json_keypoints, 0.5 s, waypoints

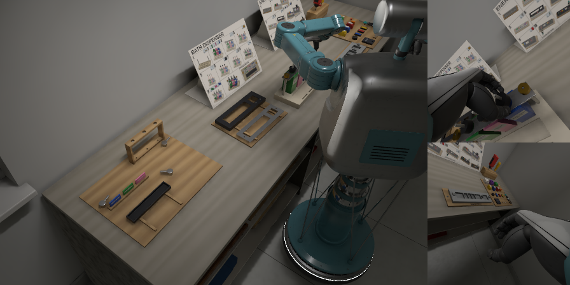R 519 -251 224, 0 0 -100, 100 -1 0, 35, tips 15 22 124, 24 72 125, 7 72 125. L 567 221 166, 0 0 -100, -42 -91 0, 35, tips 15 -22 124, 24 -72 126, 6 -72 125. Base. Camera -1045 505 1139, 69 8 -72, 12 -99 1
{"right": {"points": [518.5, -250.5, 344.0, 491.0, -250.3, 224.0, 546.1, -250.8, 224.0], "thumb": [14.7, 21.6, 124.0], "index": [24.1, 71.6, 125.5], "middle": [6.6, 71.9, 124.9]}, "left": {"points": [566.4, 221.3, 286.5, 555.5, 196.5, 166.4, 578.2, 246.3, 166.5], "thumb": [15.0, -22.1, 124.2], "index": [23.6, -71.8, 125.5], "middle": [6.4, -72.0, 125.5]}, "base": [0.0, 0.0, 0.000]}

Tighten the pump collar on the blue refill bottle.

{"right": {"points": [518.7, -250.7, 343.8, 491.0, -250.5, 223.9, 546.4, -251.1, 223.8], "thumb": [14.8, 21.7, 124.0], "index": [24.5, 72.0, 125.5], "middle": [6.7, 71.9, 124.8]}, "left": {"points": [566.5, 221.2, 286.1, 555.6, 200.6, 166.1, 578.0, 242.2, 166.2], "thumb": [15.1, -23.4, 124.2], "index": [23.6, -66.7, 125.5], "middle": [6.4, -67.9, 125.6]}}
